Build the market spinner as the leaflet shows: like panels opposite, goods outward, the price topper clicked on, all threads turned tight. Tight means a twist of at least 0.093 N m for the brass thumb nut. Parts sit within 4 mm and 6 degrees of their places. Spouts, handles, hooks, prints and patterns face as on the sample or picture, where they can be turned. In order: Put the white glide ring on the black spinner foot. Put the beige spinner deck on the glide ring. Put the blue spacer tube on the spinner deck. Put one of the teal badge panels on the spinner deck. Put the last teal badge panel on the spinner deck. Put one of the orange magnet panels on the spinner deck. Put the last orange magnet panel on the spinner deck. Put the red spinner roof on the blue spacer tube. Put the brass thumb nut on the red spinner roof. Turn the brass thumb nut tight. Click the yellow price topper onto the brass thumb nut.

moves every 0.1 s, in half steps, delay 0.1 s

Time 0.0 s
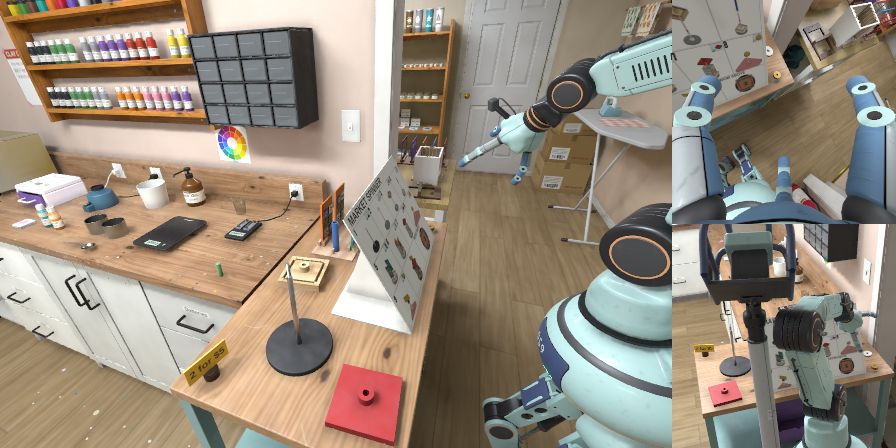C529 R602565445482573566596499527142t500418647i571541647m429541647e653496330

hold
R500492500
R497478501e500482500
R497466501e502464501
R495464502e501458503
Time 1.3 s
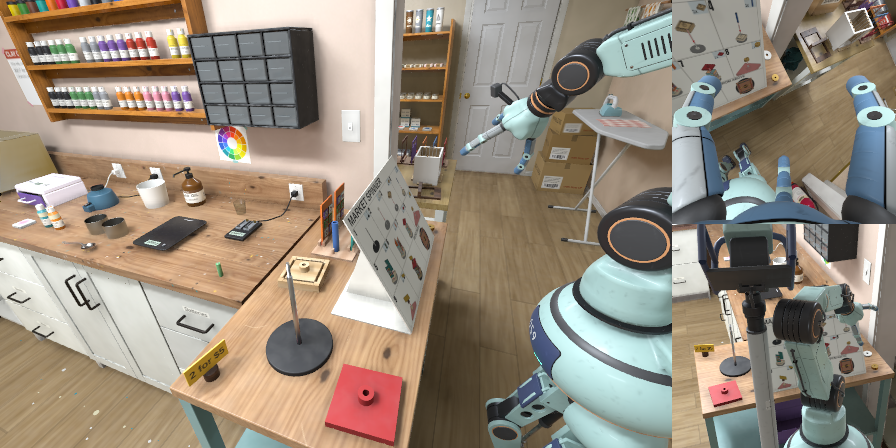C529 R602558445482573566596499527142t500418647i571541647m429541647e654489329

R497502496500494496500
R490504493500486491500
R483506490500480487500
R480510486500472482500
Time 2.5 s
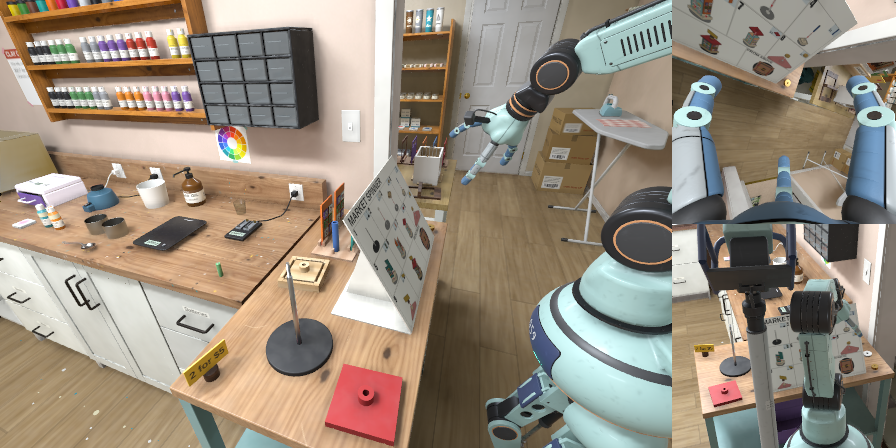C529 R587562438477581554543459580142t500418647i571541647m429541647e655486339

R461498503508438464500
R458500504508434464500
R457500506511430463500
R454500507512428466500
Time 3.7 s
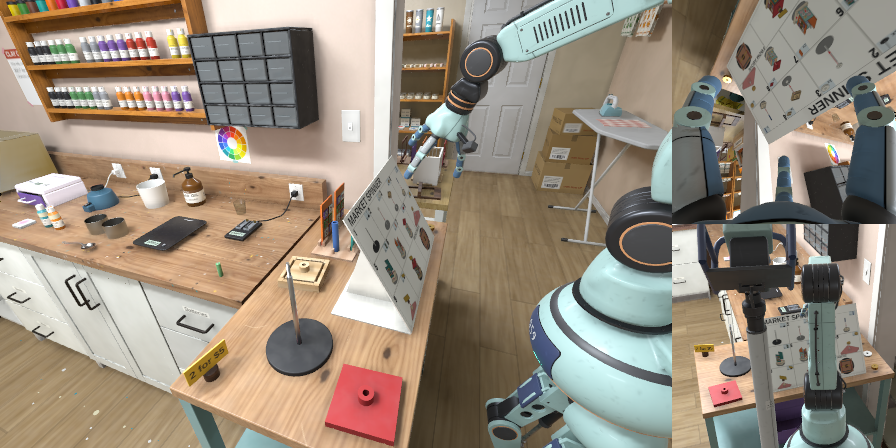C529 R558564439473590533406469509142t500418647i571541647m429541647e637480362

R458508495510434478500
R458510495511436481500
R461510494510440485500
R465508494509444486500
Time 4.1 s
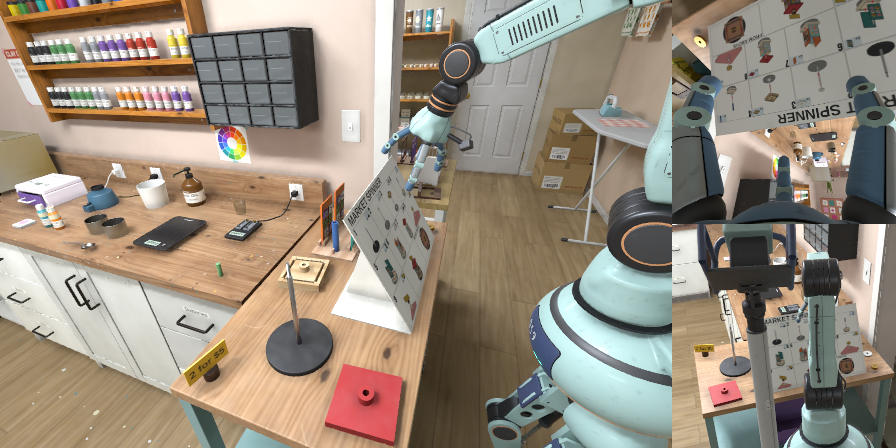C529 R549567438473592527409485461142t500418647i571541647m429541647e631480368

R467508495509448486500
R471508495508454488500
R476508495507460490500
R480506495505468494500
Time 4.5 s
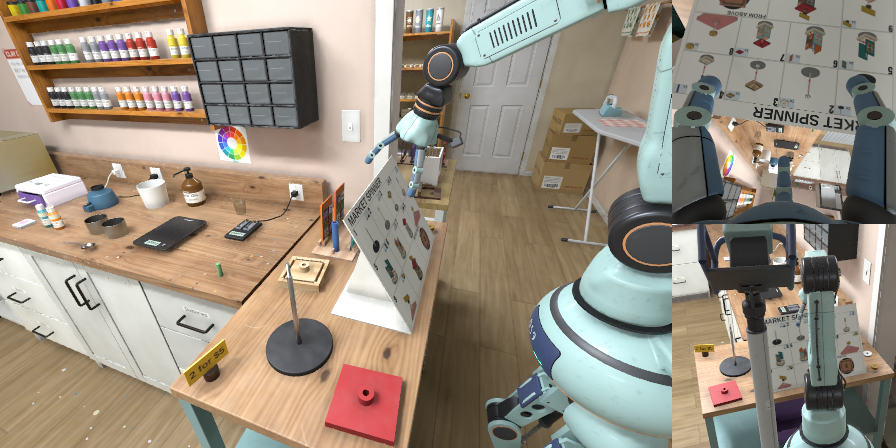C529 R542568437473593523429496430142t500418647i571541647m429541647e625481372

R482506496503474495500
R486502498502480496500
R492502498504486497500
R496502498503492499500
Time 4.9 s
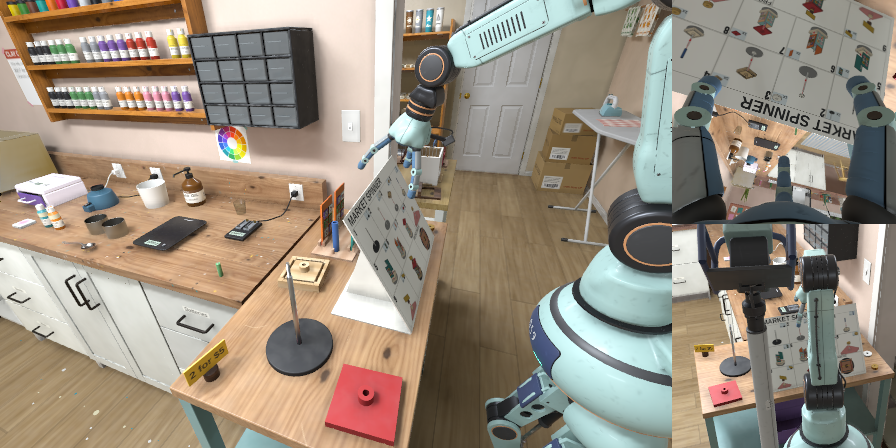C529 R538569436472594520443501418142t500418647i571541647m429541647e622482374

hold
hold
hold
B502497498
B507491493
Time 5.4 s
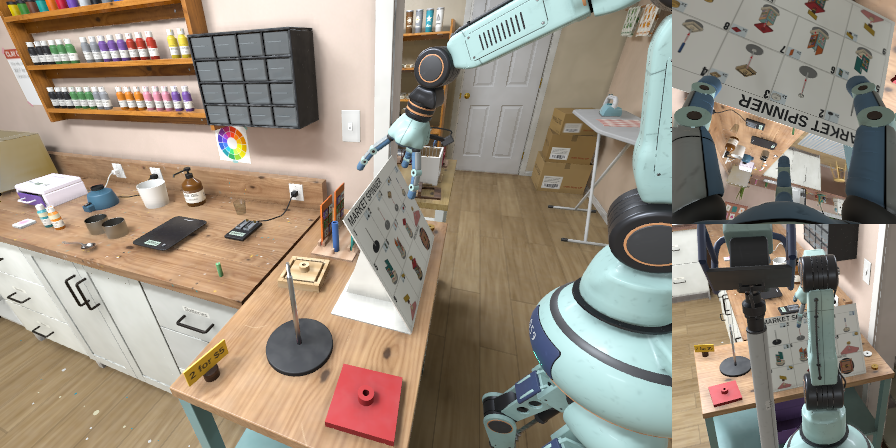C529 R538569436472594520445501417142t500418647i571541647m429541647e622482374

B513483487
B519476482
R497504505498500499500 B523471479
R499502502 B524469477
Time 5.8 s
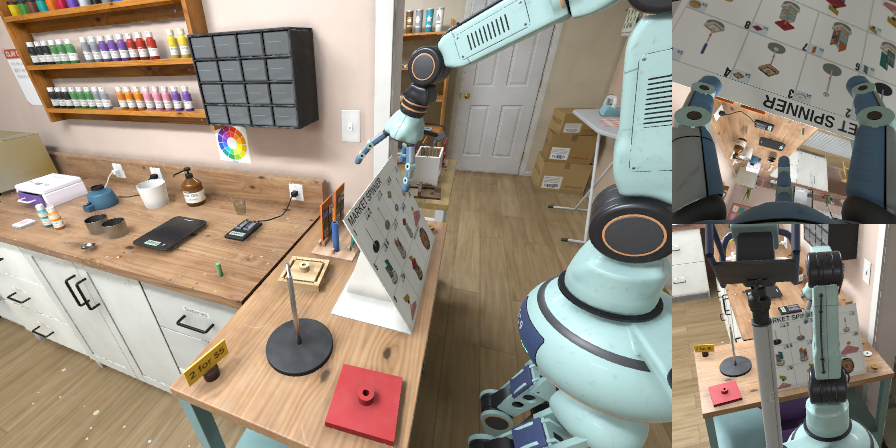C529 R537569449473594521441501419142t500418647i571541647m429541647e619482382

B523469477
B521471479
B518476483
B513484488
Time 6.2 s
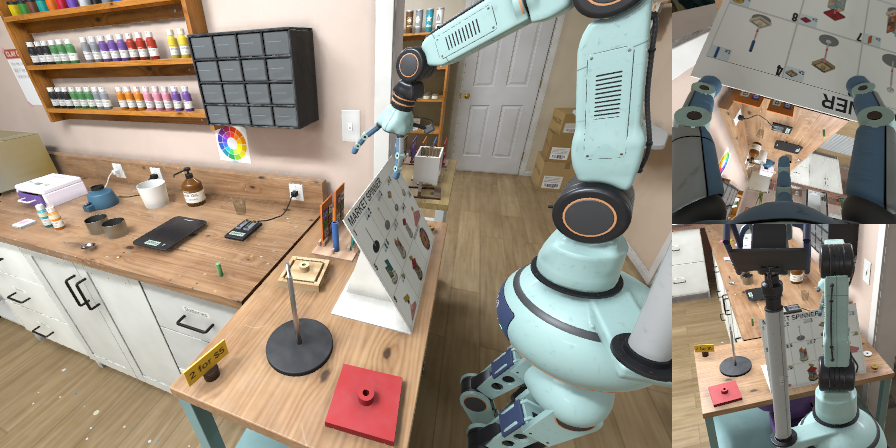C529 R537570471474594522436501423142t500418647i571541647m429541647e614482399

B507492493
hold
hold
hold
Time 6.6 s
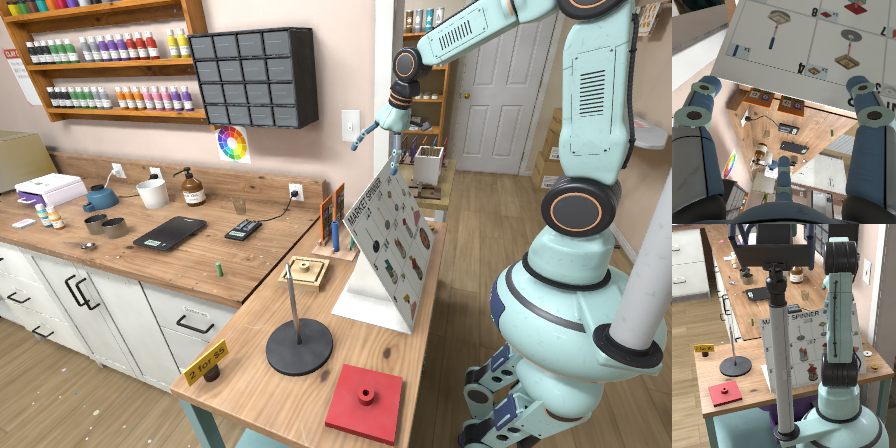C529 R537570476475594523435501424142t500418647i571541647m429541647e612482405

hold
hold
hold
hold
